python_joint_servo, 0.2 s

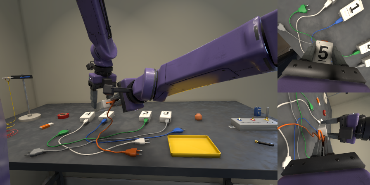R joints 86 -6 72 79 113 3 -114, 420 321 164, 5 93 -35, 6 35 94, 10. L joints 148 -5 -24 119 14 -34 -108, 414 418 142, -2 23 -97, 100 -6 -3, 54. Torso joints 755. Camera 136 -118 287, 66 73 -18, 74 -68 -4
right.servo_j([1.498, -0.099, 1.260, 1.378, 1.977, 0.060, -1.989])
right.gripper.move(0.010)
left.servo_j([2.580, -0.083, -0.413, 2.077, 0.253, -0.592, -1.883])
left.gripper.move(0.054)
torso.move(0.755)

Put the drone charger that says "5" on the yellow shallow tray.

right.servo_j([1.508, -0.098, 1.252, 1.386, 1.973, 0.056, -1.966])
right.gripper.move(0.000)
left.servo_j([2.602, -0.068, -0.401, 2.087, 0.256, -0.603, -1.896])
left.gripper.move(0.044)
